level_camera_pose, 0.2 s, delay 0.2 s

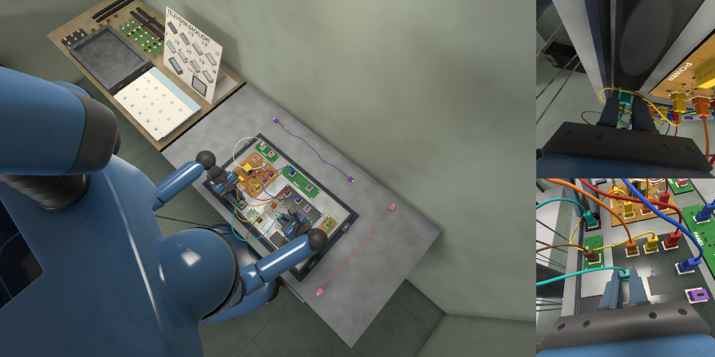R -2 1092 291, -50 70 51, 71 0 70, 17. L -181 1090 373, 47 75 -47, 70 0 71, 24. Base. Camera 1155, -5 92 39, 100 6 0
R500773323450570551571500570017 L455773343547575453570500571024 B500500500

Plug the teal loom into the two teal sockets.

R499773323450571550571500570032 L455773343547575454570500571032
